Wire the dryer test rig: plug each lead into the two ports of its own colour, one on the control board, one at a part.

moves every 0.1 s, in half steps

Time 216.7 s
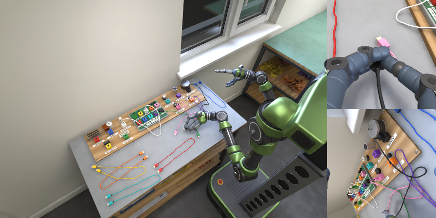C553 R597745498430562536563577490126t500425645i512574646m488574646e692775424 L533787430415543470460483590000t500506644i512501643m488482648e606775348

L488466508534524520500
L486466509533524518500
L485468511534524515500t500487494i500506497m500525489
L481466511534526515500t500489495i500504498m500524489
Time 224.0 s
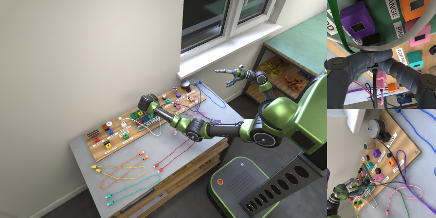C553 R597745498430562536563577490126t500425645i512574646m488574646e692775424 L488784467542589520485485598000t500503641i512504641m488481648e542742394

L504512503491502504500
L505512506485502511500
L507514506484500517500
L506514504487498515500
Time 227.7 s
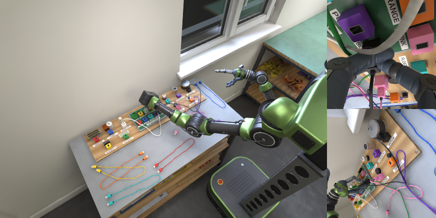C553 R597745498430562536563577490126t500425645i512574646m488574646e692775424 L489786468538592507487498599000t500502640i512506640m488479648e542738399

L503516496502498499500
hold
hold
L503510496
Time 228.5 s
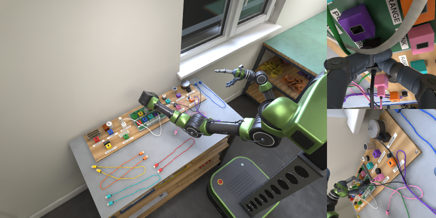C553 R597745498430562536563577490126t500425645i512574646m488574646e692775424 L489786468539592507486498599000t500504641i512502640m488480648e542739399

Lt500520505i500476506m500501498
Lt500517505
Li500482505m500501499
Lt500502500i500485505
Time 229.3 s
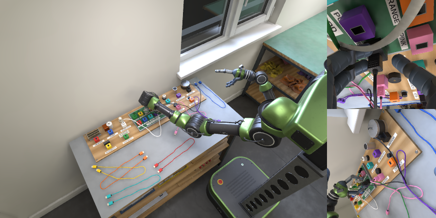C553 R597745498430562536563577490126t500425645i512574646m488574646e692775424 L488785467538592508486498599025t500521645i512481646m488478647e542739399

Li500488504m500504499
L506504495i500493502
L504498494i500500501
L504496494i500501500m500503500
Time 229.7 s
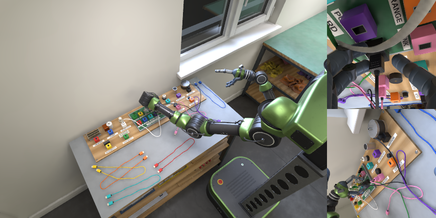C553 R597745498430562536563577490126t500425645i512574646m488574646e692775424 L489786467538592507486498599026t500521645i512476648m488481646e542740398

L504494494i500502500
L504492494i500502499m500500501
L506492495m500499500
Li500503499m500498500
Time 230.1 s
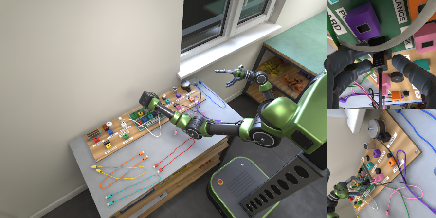C553 R597745498430562536563577490126t500425645i512574646m488574646e692775424 L489785466538592508486498599025t500521645i512478647m488481646e543741397

hold
L502498499
hold
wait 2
L501490497
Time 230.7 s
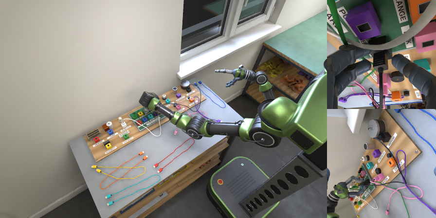C553 R597745498430562536563577490126t500425645i512574646m488574646e692775424 L489785466538592508486498599025t500521645i512479647m488480646e543741397

L499482498
L495466498
L492458497
L494462496503500507500
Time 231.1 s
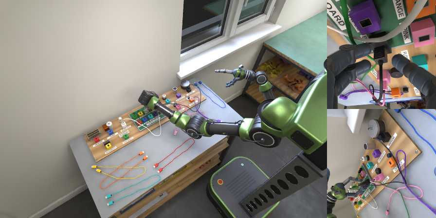C553 R597745498430562536563577490126t500425645i512574646m488574646e692775424 L488781466538592508486498599024t500521645i512480647m488480646e542740398

L496472497507500514500
L502478495512498525500
L506476493517496532500
L510472489522494536500
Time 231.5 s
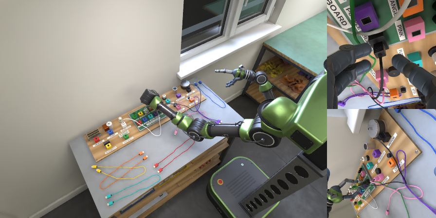C553 R596745498430562536563577490126t500425645i512574646m488574646e692775424 L487777465527595513485490598024t500521645i512480647m488480646e546745395

L513472485522494538500
L516472482522494538500
L517474479522494538500
L518478476522492536500
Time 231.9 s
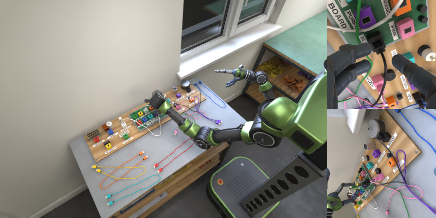C553 R597745498430562536563577490126t500425645i512574646m488574646e692775424 L489772463504596527486474596024t500521645i512480647m488480646e556756388

L517480474522492536500
L517482474522492538500
L516484473522492538500
L517488470522492538500
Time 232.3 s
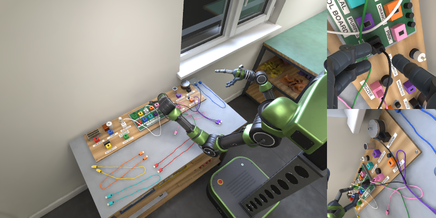C553 R597745498430562536563577490126t500425645i512574646m488574646e692775424 L491769459482590539489459591024t500521645i512480647m488480646e568765381

L517490470522492538500
L516494468522490538500
L516494468522488538500
L518496467520488537500
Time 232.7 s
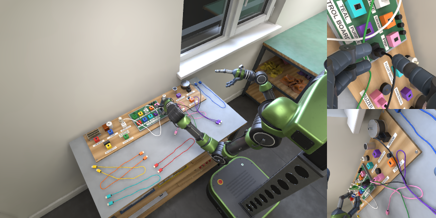C553 R597745498430562536563577490126t500425645i512574646m488574646e692775424 L492768454460578548495446584024t500522645i512480647m488480646e581772372

L518498467518488538500
L520500468518486538500
L522502467518484538500
L527502467516482539500
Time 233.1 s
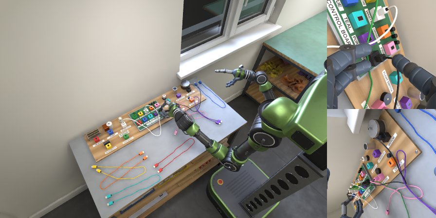C553 R597745498430562536563577490126t500425645i512574646m488574646e692775424 L495767449441562552501437577024t500522645i512480647m488480646e596775363

L528504467514480540500
L530506466513478538500
L531508468512474534500
L533508467508470531500
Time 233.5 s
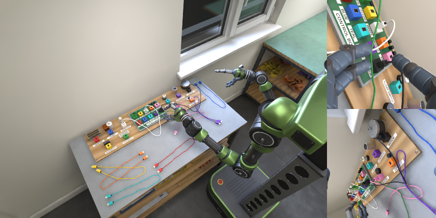C553 R597745498430562536563577490126t500425645i512574646m488574646e692775424 L499768444423543548507431572024t500522645i512480647m488480646e609775354

L533512467504466527500
L528516469499468521500
L524510475497472517500
L519504480495474513500
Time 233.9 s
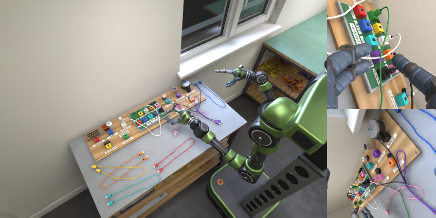C553 R597745498430562536563577490126t500425645i512574646m488574646e692775424 L504770438411531533503431573024t500522645i512480647m488480646e615774348

L520506482494472510500
L522512481486466504500
L524518480481462498500
L524518480475462494500
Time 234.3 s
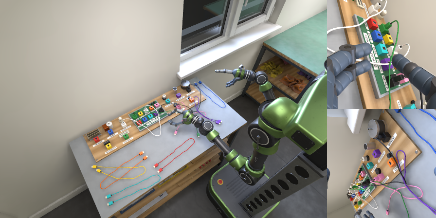C553 R597745498430562536563577490126t500425645i512574646m488574646e692775424 L507771435405529514492436576024t500521645i512480647m488480646e614774345

L523516483474464492500
L522514485473466489500
L521514488472468487500
L522512490470468483500
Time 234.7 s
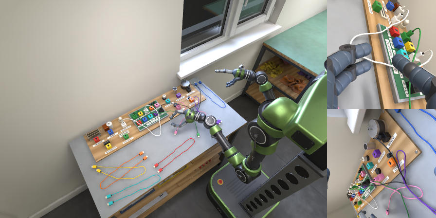C553 R597745498430562536563577490126t500425645i512574646m488574646e692775424 L510774432407534490472449582024t500521645i512480647m488480646e610775348

L520510491471470481500
L518508491471472481500
L515510490472472478500
L515510490472472478500
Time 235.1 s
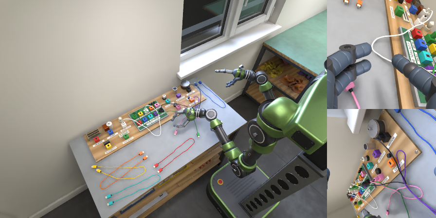C553 R597745498430562536563577490126t500425645i512574646m488574646e692775424 L514776430414541468454468583024t500521645i512480647m488480646e605775356

L514508491472472478500
L512508492471474476500
L508508494471476476500
L505508496473476475500
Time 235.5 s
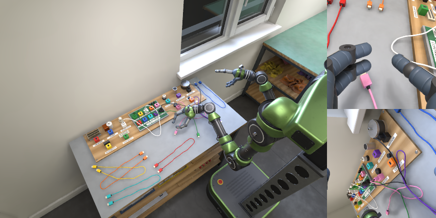C553 R597745498430562536563577490126t500425645i512574646m488574646e692775424 L516778428427544448438489578024t500522645i512480647m488480646e601775366

L503506496472476473500
L501506497472476473500
L501504497475478474500
L501502497479482479500
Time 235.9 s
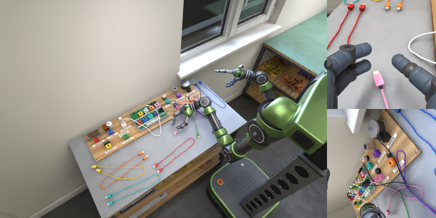C553 R597745498430562536563577490126t500425645i512574646m488574646e692775424 L516780427442544432428511569024t500522645i512480647m488480646e596773377

L502500499483486484500
L500498500488490488500
L500498500491494491500
hold
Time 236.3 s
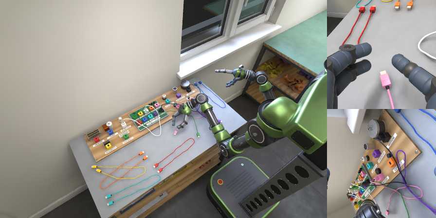C553 R597745498430562536563577490126t500425645i512574646m488574646e692775424 L516780427450542424425523562024t500522645i512480647m488480646e593772382

L501498497
hold
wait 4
L499500498
hold
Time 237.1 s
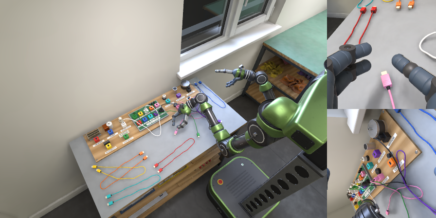C553 R597745498430562536563577490126t500425645i512574646m488574646e692775424 L516780427451542424425524562024t500522645i512480647m488480646e593771383

hold
L502500499
L502500499
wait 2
L501522497
L501546497
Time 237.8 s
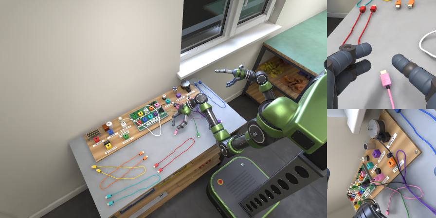C553 R597745498430562536563577490126t500425645i512574646m488574646e692775424 L516782427451542424425524562024t500522645i512480647m488480646e593771382

L500564496
L500566496
L501558497503502501500
L502548499
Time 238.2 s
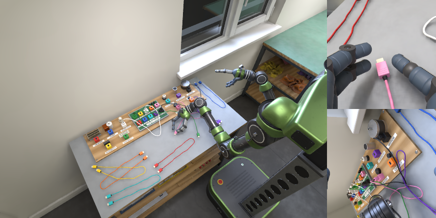C553 R597745498430562536563577490126t500425645i512574646m488574646e692775424 L516792427451542424425524562024t500522645i512480647m488480646e594772381

L502536499
L502524499
L501516497
L501508497
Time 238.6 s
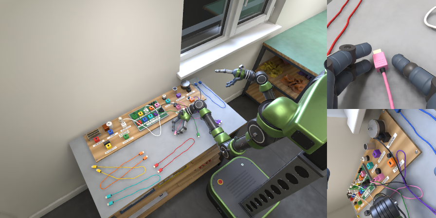C553 R597745498430562536563577490126t500425645i512574646m488574646e692775424 L516797427450542424425524562024t500522645i512480647m488480646e594772380

L501504497
hold
Lt500497500i500505499m500504500
Lt500496500i500506499
Lm500505500
Lt500496500i500505500m500505500
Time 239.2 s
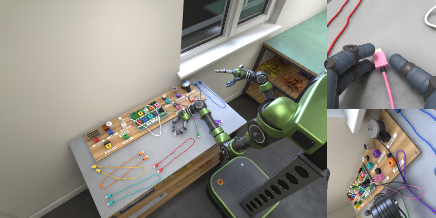C553 R597745498430562536563577490126t500425645i512574646m488574646e692775424 L516797427450542424425524562018t500518645i512484646m488481647e594772380

Lt500496501i500504501m500506500
Li500504500m500506499
Lt500496500i500505500m500507499
Lt500494500i500506500m500508499
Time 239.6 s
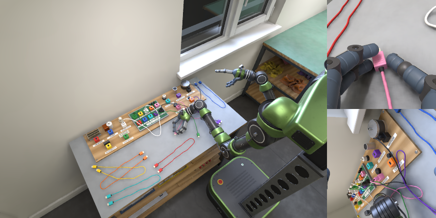C553 R597745498430562536563577490126t500425645i512574646m488574646e692775424 L517797427450542424425524562011t500514646i512489647m488482648e594772380

Lt500494500
Lt500499500i500505500m500503499
Lt500487493i500510495m500515494
Lt500473483i500520488m500527487
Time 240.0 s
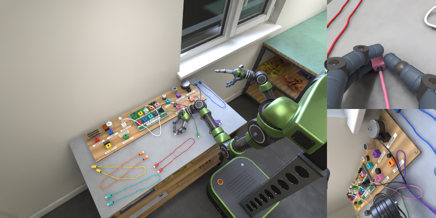C553 R597745498430562536563577490126t500425645i512574646m488574646e692775424 L516797427450542424425524562004t500510645i512496646m488483648e594772380

Lt500465474i500526482m500536480
Lt500469478i500521486m500537480
Lt500472480m500538479
Lt500473482m500539478
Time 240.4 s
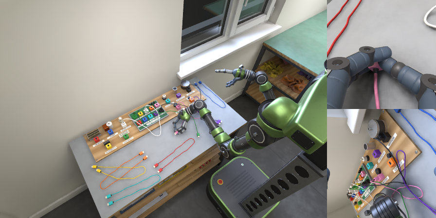C553 R597745498430562536563577490126t500425645i512574646m488574646e692775424 L516797427450542424425524562000t500505641i512503641m488482648e594772380

Li500517489
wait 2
L501498497505502502500
L503494496510506506500
L505486496518512509500
